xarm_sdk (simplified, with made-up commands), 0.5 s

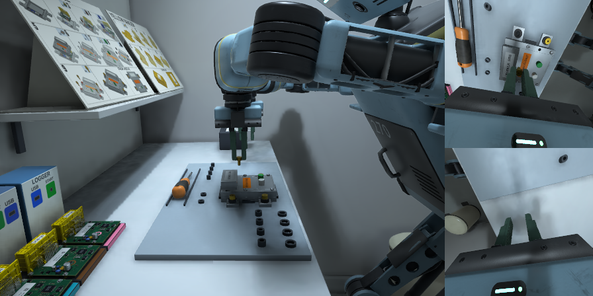R 453 -313 94, 1 0 -100, 100 2 1, 28. L 472 -4 109, 0 1 -100, -100 -1 0, 13. Base. Camera 451 759 308, 8 -97 -23, -100 -7 -4
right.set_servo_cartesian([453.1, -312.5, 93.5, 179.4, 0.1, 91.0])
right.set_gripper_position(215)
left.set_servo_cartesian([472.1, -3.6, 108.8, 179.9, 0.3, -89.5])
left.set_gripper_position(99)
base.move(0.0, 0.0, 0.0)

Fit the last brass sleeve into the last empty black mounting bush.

right.set_servo_cartesian([453.1, -312.5, 93.3, 179.4, 0.1, 91.0])
left.set_servo_cartesian([488.9, -66.8, 77.0, 180.3, 0.0, -89.6])
left.set_gripper_position(2)
base.move(-0.1, 0.1, 0.0)
